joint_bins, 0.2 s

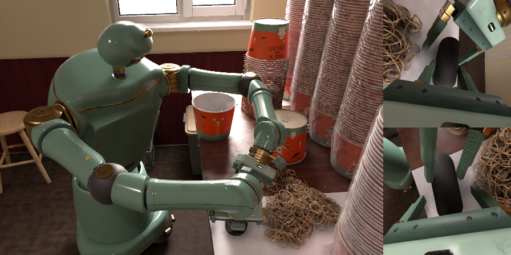R joints 110 7 -81 45 -107 110 57, 677 -14 20, -26 39 -88, 81 59 2, 110. L joints 115 34 -97 86 -68 54 -21, 659 29 46, 5 -75 -66, -69 -50 52, 54. Torso joints 68. Camera 948 -479 632, -58 63 -52, 75 67 -2

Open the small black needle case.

124 137 136 141 129 119 146 255 128 128 128 128 128 128 128 103 128
